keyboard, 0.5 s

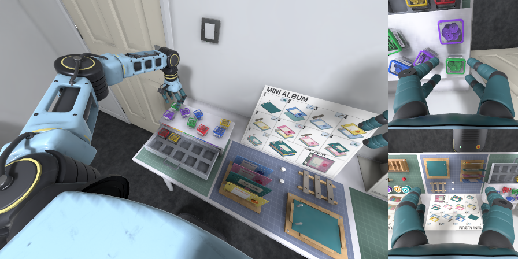R 334 167 95, 0 100 0, -89 0 45, 112, tips 19 -66 131, 19 66 131, -19 66 131, -19 -66 131. L -102 472 552, 0 100 -2, -85 1 53, 49, tips 19 33 130, 19 -33 131, -19 -33 131, -19 33 131. Base. Head 27 52. Camera 1398, 0 79 61, 100 0 0

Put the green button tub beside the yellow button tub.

L> f4 w2
